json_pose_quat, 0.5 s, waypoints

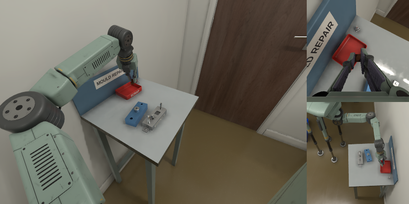R 833 -273 113, 35 -25 -91, -57 -82 0, 15. Base. Camera 230 -44 460, 67 -40 -63, -51 -86 0
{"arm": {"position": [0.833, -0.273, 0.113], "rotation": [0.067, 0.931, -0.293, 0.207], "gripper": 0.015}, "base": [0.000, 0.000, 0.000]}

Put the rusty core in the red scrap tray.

{"arm": {"position": [0.875, -0.268, 0.081], "rotation": [0.053, 0.948, -0.230, 0.215], "gripper": 0.000}}
